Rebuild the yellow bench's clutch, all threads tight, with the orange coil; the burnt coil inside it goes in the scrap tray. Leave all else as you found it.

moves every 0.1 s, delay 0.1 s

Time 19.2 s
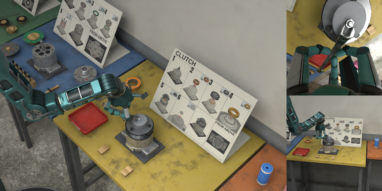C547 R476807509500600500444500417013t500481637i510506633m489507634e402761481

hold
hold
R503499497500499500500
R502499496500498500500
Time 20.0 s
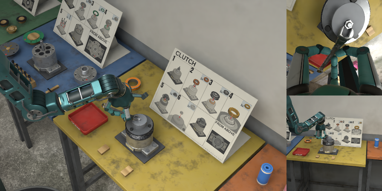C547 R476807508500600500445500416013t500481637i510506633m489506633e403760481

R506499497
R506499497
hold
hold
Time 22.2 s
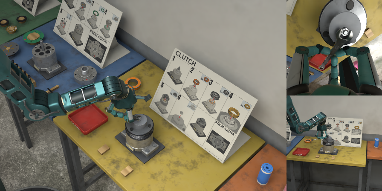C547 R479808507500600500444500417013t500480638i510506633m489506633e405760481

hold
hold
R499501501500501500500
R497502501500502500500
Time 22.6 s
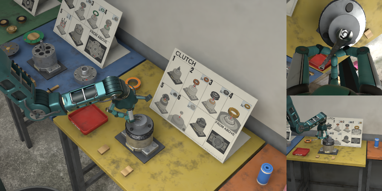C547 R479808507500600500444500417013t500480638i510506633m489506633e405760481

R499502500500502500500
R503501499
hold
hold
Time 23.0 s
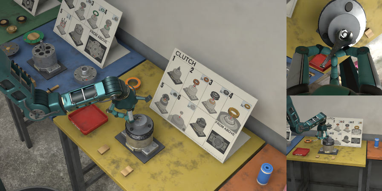C547 R480808507500600500442500419012t500480638i510506632m489506633e405760481

hold
hold
R497499501
R493498502
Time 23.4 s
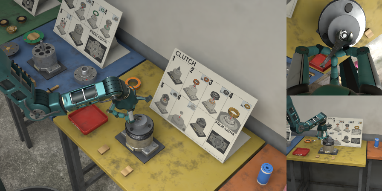C547 R480808507500600500442500419012t500480638i510506632m489506633e405760481

R491498502
R491498502
R491498502
R492498502
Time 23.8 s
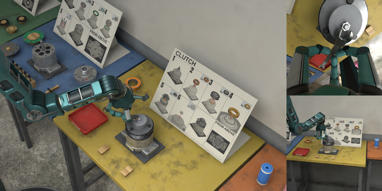C547 R476807508500600500442500419013t500480638i510506633m489506633e402761481

R493498496501501501500
R494497488503503502500
R495497480504505503500
R496497475505505504500i499500501
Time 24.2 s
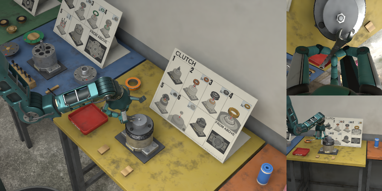C547 R473806505498600503440501420013t500480638i510506633m489506633e400762480

R496497473505505505500
R496497473505505505500
R496497473505506504500
R496497473505506504500
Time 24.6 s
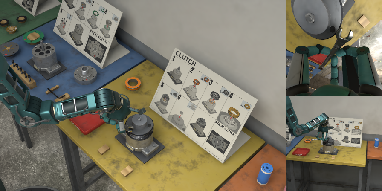C547 R471805494493599511434503425013t500480638i511506634m489506633e399762475

R496497473504506504500i498499499
R496497473504505504500
R496498474505505504500
R496498474505505505500
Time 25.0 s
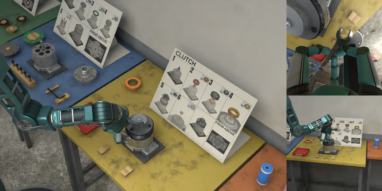C547 R469804483488598519428504431013t500480638i511506634m489506633e399762471

R496501476504505504500
R497506480504505503500
R499516488502503502500
R501525496
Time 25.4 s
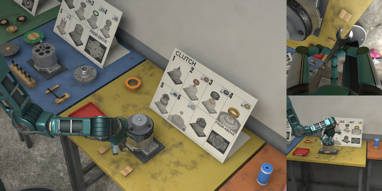C547 R467806473485595526422505437013t500480638i511506634m489506633e400761467

R501532500
R501533501
R501533501
R501532501
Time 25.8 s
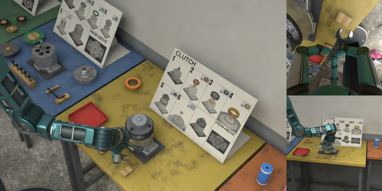C547 R468819473484595526422504437013t500480638i511506634m489506633e400761467

R501533501
R501531501
R501523501
R501512501
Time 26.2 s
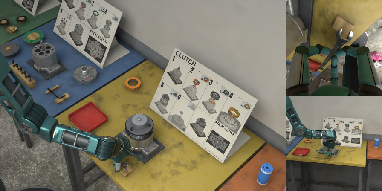C547 R468833474484595526422504437013t500480638i511506634m489506633e402760466

R500505500
hold
Rt500506496i498499498
hold
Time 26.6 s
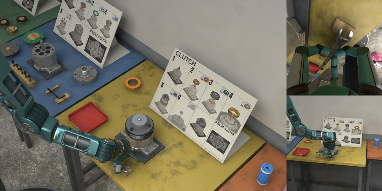C547 R468835474485595526422505437013t500480638i511506634m489506633e403760466

hold
R501503501499500499500
R501506501497499498500
R500507501496499498500
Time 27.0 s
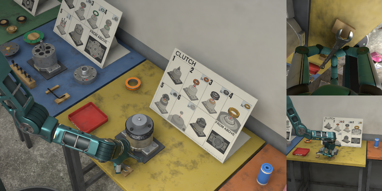C547 R469836474486596525422505437013t500480638i510506633m489506633e403760466

R501507501496500498500
R501507501496500498500
R501507501496499498500
hold
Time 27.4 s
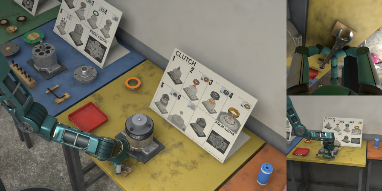C547 R469839474488597519423503436013t500480638i510506633m489506633e402760467

R500501500499500499500
hold
hold
R500500500t500504497i499500499m501499499
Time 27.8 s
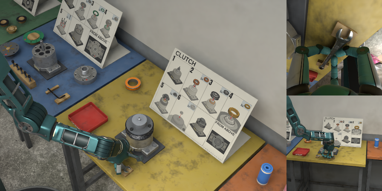C547 R469839474489598517423503436013t500480638i510506633m489506633e402761468

Rt500502499i499500500
R500500501498500499500t500499500i501500500m499500500
R499500501497499498500t500499500i501501500m499501500
R498500503494498496500t500498499i502501500m498501500
R498500504492497494500t500498499i502501500m497502500
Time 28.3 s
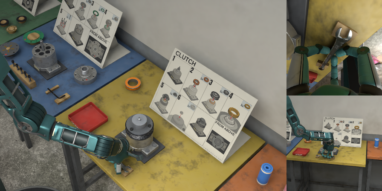C547 R469840474490598515424502435015t500478638i511506633m489506633e400761469

R498501505491497493500t500495499i506504501m493504501
R498501505491498494500t500492499i511506502m489507502
R499500503494499496500t500495500i510506503m490506503
Rt500498499i508504502
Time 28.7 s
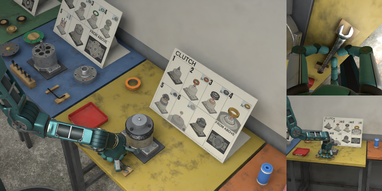C547 R469840476499600502426500432027t500473637i517510634m483510634e394763472

hold
Ri502501501m498501501
hold
R499501502500498500500
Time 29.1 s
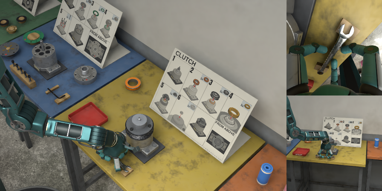C547 R469840476500600500426500432039t500471636i524514636m476514636e393764472

R499502504500496500500
R499502503500496501500
R500501501
R501500500500500500500
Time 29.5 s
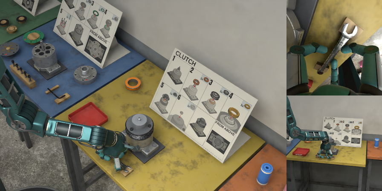C547 R468841477500600500429500429040t500471636i524514636m476514636e393763472

hold
hold
hold
hold
hold
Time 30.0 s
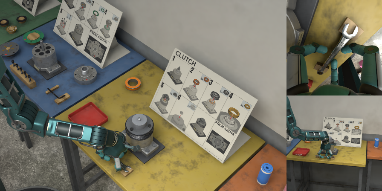C547 R468841477500600500429500429040t500471636i524514636m476514636e394763472

hold
hold
R499499500
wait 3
Rt500506500i495497500m505497500
Rt500512500i490494500m510494500
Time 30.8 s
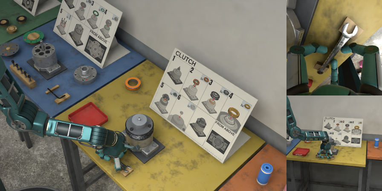C547 R468840477500600500429500429040t500471636i524514636m476514636e393764473

Rt500512500i490494500m510494500
Rt500504500i499499499m504498499
Rt500498499i498499498m502499498
Rt500500497i496497496m503498496
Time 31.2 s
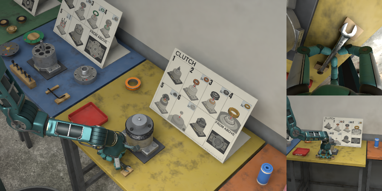C547 R468840477500600500429500429020t500482637i516510637m484509637e393764472

Rt500502497i493496496m505497496
Ri495497497
Rt500504499i495497498m505497498
hold
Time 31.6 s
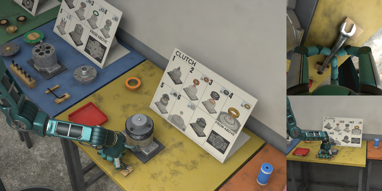C547 R468840477500600500429500429016t500480635i513507634m487508633e393764472

Rt500505499
Ri496498499m504498499
Rt500506498
hold
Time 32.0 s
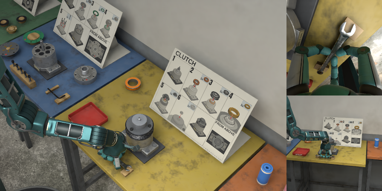C547 R468840477500600500429500429014t500481636i512507634m488507634e393764473

hold
hold
R500492500
R500481500
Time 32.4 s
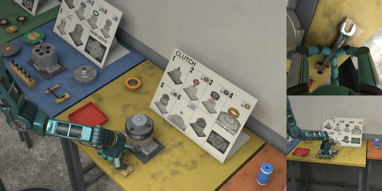C547 R468840477500600500429500429014t500481636i511507634m488507634e393764472

R500469499
R499460499
R499455499
R499455499
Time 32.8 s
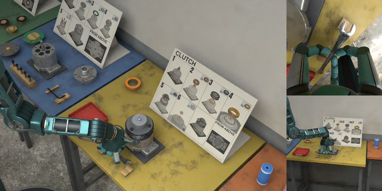C547 R468828477500600500429500429013t500481637i511506634m489507634e390764473

R498455499
R499456500
R500464506500499501500
R502474514500497500500
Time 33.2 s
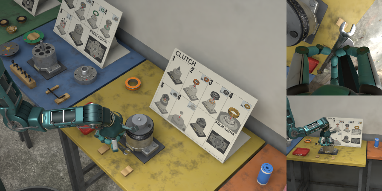C547 R467809476500600500429500429013t500481637i511506634m489506634e391764473

R503487524500496500500
R504497531500495500500
R504501534501495500500
R505500534501495500500
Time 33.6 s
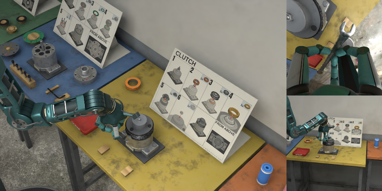C547 R469803485500600500433500426013t500481637i511506634m489506634e393764474

R504500534501495500500
R504500534501494500500
R504501534501494500500
R505500532501495499500
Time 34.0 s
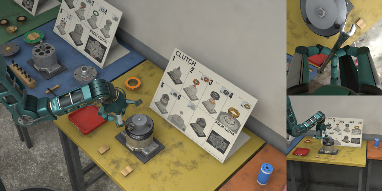C547 R470803500500600501439500421013t500481637i511506634m489506634e397763478

R503501523501497499500
R501500514501498500500
hold
R500499501
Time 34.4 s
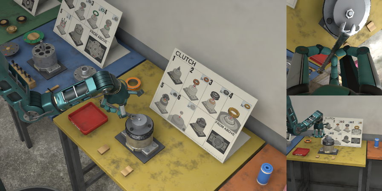C547 R472803510500600501444501417013t500481637i511506634m489506634e399762481

hold
R500500500500500499500
hold
hold
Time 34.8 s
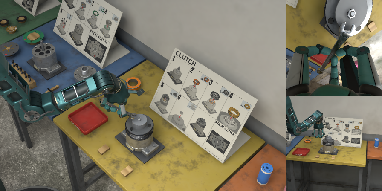C547 R472803510501600502444502417013t500481637i511506634m489506634e399762481

R501502499502500499500
R503505498504500498500
R504506498505500498500
R504506498505500497500
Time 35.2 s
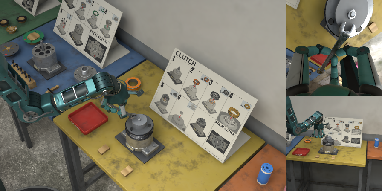C547 R473804510502600504444505417013t500481637i511506634m489506634e398762480

hold
hold
hold
hold
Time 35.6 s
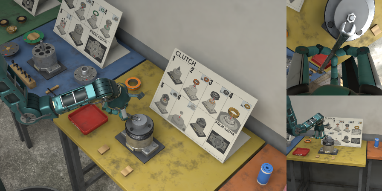C547 R474806510505600509444510418013t500481637i511506634m489506634e397762479

hold
R501500499
R502500499
R503500499
R503499499
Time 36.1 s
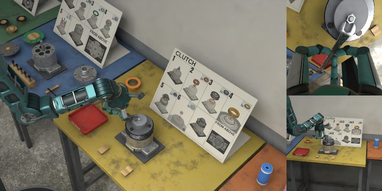C547 R474806510505600509444510418013t500481637i511506634m489506634e397762479

R502499499
R502500499
hold
hold
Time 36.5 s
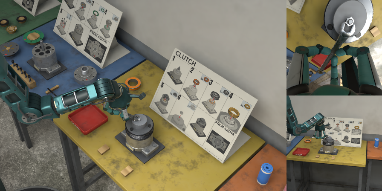C547 R475806509505600509444510418013t500481637i511506634m489506634e398762479

hold
R502499499
R505499498
R506500498
R506500498
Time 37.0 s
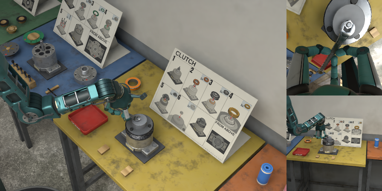C547 R477806509505600509444510418013t500481637i511506634m489506634e399762479

hold
hold
hold
hold
R499500496500493500500
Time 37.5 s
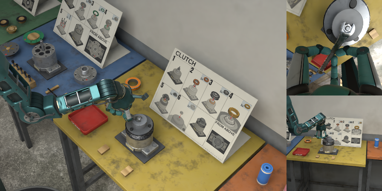C547 R478806508505600509444510418013t500481637i511506634m489506634e401761479

R498500492500485500500
R497499489500482500500
R497500487500482501500
R496501484500482501500t500508495
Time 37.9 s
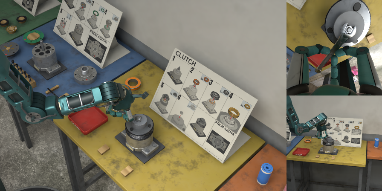C547 R477806507504599509459510409012t500479638i510506634m491505633e403761478

R496501482500482501500
R496501480500482501500
R497501480500482501500
R499501481500482500500
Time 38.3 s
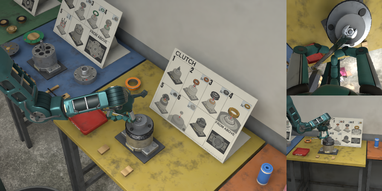C547 R477806503501600510484510402012t500476639i508505633m492505633e408759477

R502500484500482500500
R503500488500481501500
R503500492500483501500
R501499497500493500500
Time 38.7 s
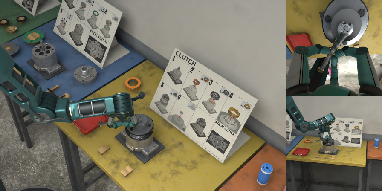C547 R477806496498600510511510401011t500479638i509505633m491505633e414756474

R499499502500503500500
R499499503500505500500
hold
hold
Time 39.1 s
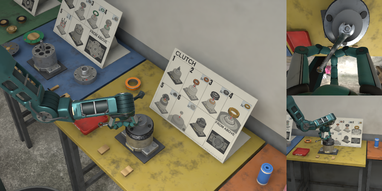C547 R477806496498600510514510401011t500479638i509505633m491505633e415755474

hold
R496500498
R491500496
R488500494
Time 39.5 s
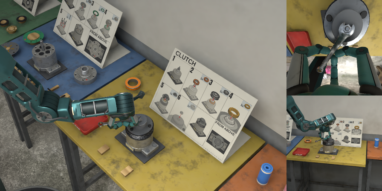C547 R476806496498600510514510401011t500479638i509505633m491505633e414755474

R489500494500502500500
R492499491500508501500
R495498488500515501500
R496498487499519501500
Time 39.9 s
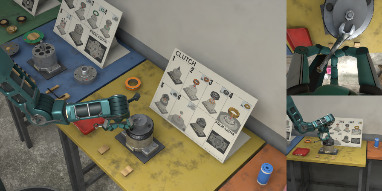C547 R472806493498600510509510401011t500479638i509505633m491505633e409758473

R496499486499519500500
R495498486499519500500
R495498486499520501500
R496498486499520501500
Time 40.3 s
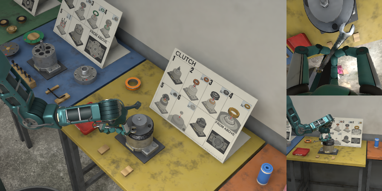C547 R470805487500600509481509402011t500479638i509505633m491505633e402761472

R496498486499519501500
R496498486499519500500
R496498486500520500500
R495498486500520501500
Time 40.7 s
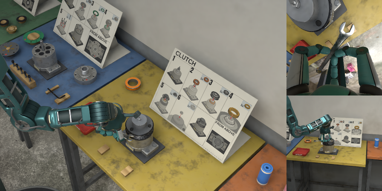C547 R469804481501600508454508412011t500479638i509505633m491505633e396763471

R495499486499519501500
R496502487499518500500
R497508489499516500500
R499522494499509500500
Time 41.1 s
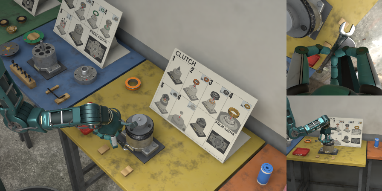C547 R467804475502600507431507428011t500479638i509505633m491505633e390764472

R500537499
R501544501
R502545501500500500500
R502546502
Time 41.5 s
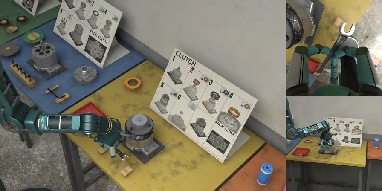C547 R467818474502600506425506434011t500479638i509505633m491505633e388765472

R501544502
R500531501
R500517500
R500507500
